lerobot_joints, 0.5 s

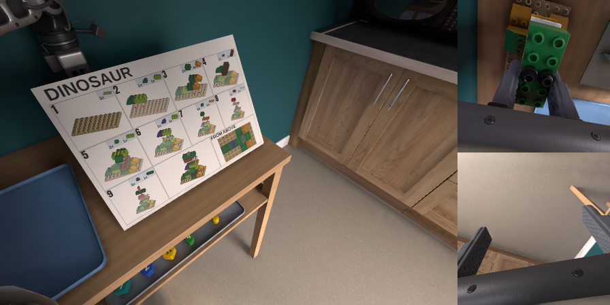R joints 12 125 5 134 -53 79 -142, 267 -303 232, 0 0 -100, 0 100 0, 110. L joints 101 61 -100 60 -85 93 -37, 497 497 145, -1 0 -100, -59 -81 1, 31. Torso joints 408. Base. Head 15 46. Camera 118 20 432, 67 18 -72, 26 -97 0
{"right_j1.pos": 12.4, "right_j2.pos": 124.6, "right_j3.pos": 4.6, "right_j4.pos": 134.1, "right_j5.pos": -52.7, "right_j6.pos": 79.4, "right_j7.pos": -142.0, "right_grip.pos": 100, "left_j1.pos": 101.1, "left_j2.pos": 60.8, "left_j3.pos": -99.9, "left_j4.pos": 59.9, "left_j5.pos": -85.1, "left_j6.pos": 92.8, "left_j7.pos": -37.1, "left_grip.pos": 28, "t1.pos": 408.1, "forward.pos": 0.0, "left.pos": 0.0, "turn_left.pos": 0.0, "pan.pos": 14.9, "tilt.pos": 45.9}

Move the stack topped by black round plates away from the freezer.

{"right_j1.pos": 12.2, "right_j2.pos": 124.7, "right_j3.pos": 4.8, "right_j4.pos": 134.0, "right_j5.pos": -52.7, "right_j6.pos": 79.3, "right_j7.pos": -141.9, "right_grip.pos": 100, "left_j1.pos": 99.3, "left_j2.pos": 60.6, "left_j3.pos": -100.0, "left_j4.pos": 59.5, "left_j5.pos": -85.0, "left_j6.pos": 90.8, "left_j7.pos": -37.5, "left_grip.pos": 0, "t1.pos": 408.1, "forward.pos": 0.0, "left.pos": 0.1, "turn_left.pos": 0.0, "pan.pos": 14.9, "tilt.pos": 45.9}
